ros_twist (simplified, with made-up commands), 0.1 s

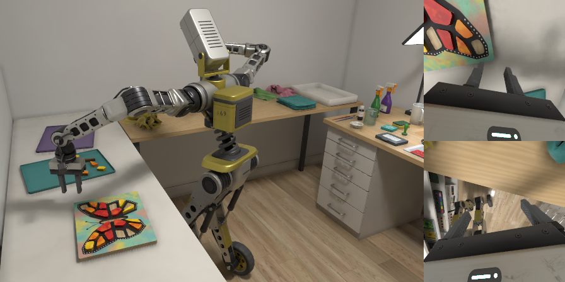R 320 -338 257, 0 0 -100, 0 -100 0, 110. L 197 654 73, 0 0 -100, 81 58 0, 45. Base. Camera -872 1253 750, 54 -74 -39, -80 -60 1

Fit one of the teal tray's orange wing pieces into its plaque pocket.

right_twist: {linear: {x: 0.000, y: 0.000, z: 0.000}, angular: {x: 0.00, y: 0.00, z: 0.00}}
right_gripper: {position: 0.110}
left_twist: {linear: {x: 0.234, y: -0.105, z: 0.001}, angular: {x: 0.01, y: 0.01, z: -0.20}}
left_gripper: {position: 0.045}
cmd_vel: {linear: {x: 0.000, y: 0.000}, angular: {z: 0.00}}
